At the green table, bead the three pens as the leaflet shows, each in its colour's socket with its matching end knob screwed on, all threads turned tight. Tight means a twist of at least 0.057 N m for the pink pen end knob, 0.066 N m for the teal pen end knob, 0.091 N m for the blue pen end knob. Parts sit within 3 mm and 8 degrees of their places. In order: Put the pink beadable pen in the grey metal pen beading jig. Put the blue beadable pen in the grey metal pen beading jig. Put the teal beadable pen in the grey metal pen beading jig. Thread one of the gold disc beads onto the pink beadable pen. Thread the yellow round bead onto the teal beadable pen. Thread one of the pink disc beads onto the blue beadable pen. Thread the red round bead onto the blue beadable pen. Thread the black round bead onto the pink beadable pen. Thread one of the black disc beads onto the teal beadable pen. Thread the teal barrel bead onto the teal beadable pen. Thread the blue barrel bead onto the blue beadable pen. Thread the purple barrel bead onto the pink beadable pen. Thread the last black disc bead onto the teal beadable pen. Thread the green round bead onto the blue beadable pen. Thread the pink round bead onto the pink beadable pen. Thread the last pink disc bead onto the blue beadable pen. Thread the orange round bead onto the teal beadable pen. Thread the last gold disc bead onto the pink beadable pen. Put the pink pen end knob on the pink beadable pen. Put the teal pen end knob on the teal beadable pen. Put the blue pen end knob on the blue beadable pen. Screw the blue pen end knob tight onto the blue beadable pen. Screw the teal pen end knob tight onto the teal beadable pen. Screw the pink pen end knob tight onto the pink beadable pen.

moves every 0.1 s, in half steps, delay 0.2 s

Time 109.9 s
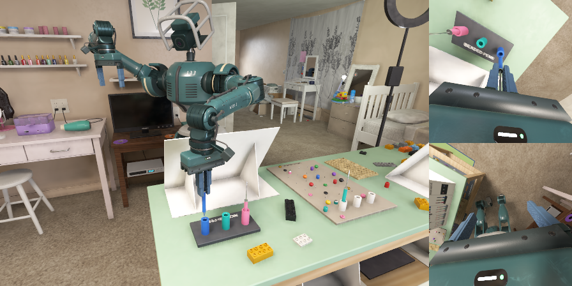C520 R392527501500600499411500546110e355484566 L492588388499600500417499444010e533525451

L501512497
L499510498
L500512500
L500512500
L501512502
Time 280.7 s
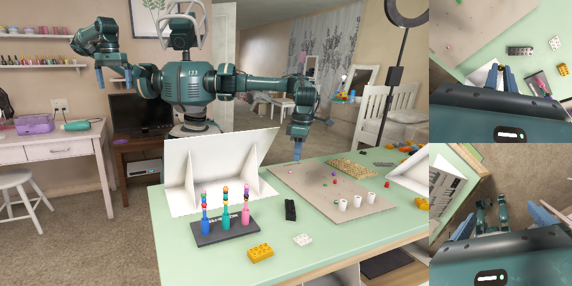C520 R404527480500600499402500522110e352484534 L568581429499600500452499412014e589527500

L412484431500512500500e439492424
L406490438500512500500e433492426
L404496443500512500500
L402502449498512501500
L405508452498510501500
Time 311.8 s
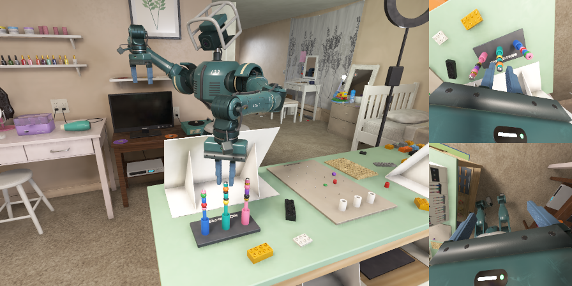C520 R416527530500600500422500562110e393483601 L507581393499600500403499525024e553531454

L563476519500464500500
L585492525500454500500
L597506528503456501500
L604518529503460501500
L605524531502462499500
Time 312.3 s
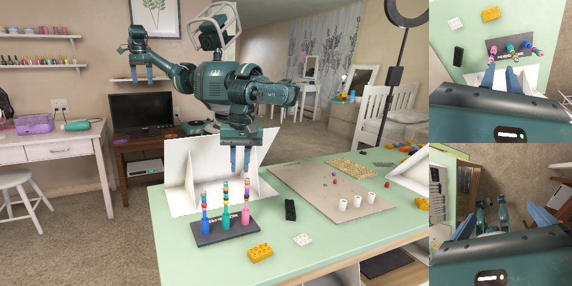C520 R416527530500600500422500562110e393484601 L522574397499600499400499497024e572530457

L602528530500462500500
L600528531500458500500
L602528530502456499500
L602528530502456499500
L602530530500456500500
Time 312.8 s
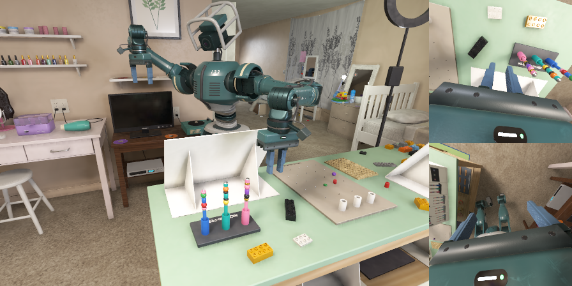C520 R416526530500600500422500562110e393484601 L550581406499600499408498460024e595530470

L602530530500456500500
L602528530500456500500
L602528530500456500500
L602528530500456500500
L602530530502458499500e531486546
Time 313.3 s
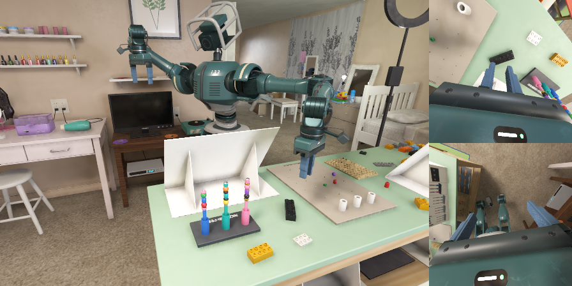C520 R416527530500600500422500562110e393484601 L578589414499600499432499427024e609525484

L602530530502458499500e525494537
L601528528500456500500
L604528529500456500500
L603528532500458500500
L602528530500462500500
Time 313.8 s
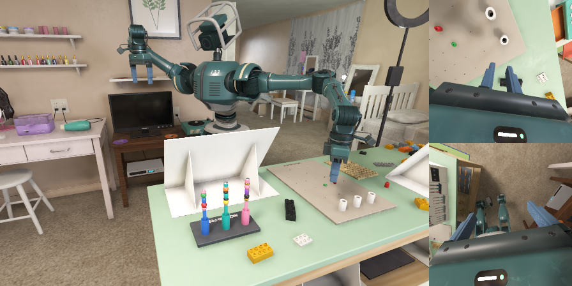C520 R416526530500600499422500562110e393484601 L605597421499600500467499406024e615522495

L601530528500466500500
L600532529500468500500
L595534529499466498500
L585534525499464498500
L569534518500462500500
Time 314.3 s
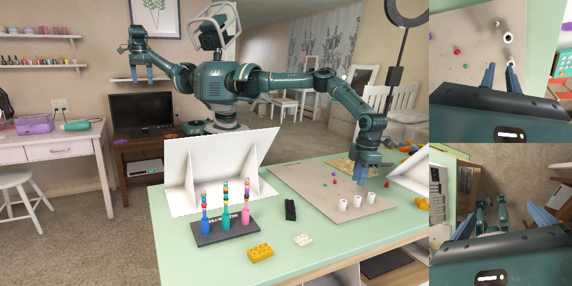C520 R416527530500600499422500562110e393484601 L632605429498600499500499400024e616522497

L547530513500468500500
L527524508502480499500
L512516503502490499500
hold
hold
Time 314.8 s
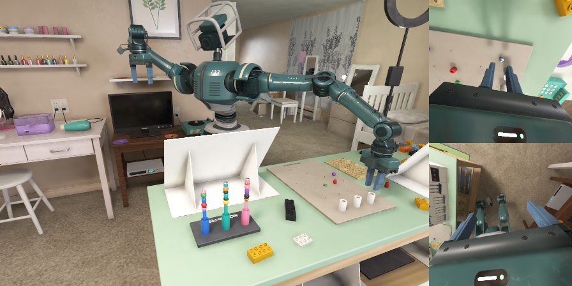C520 R416526530500600499422500562110e393484601 L646613433498600500527500404024e614526493

hold
hold
L500512500
L500524500
L500532500
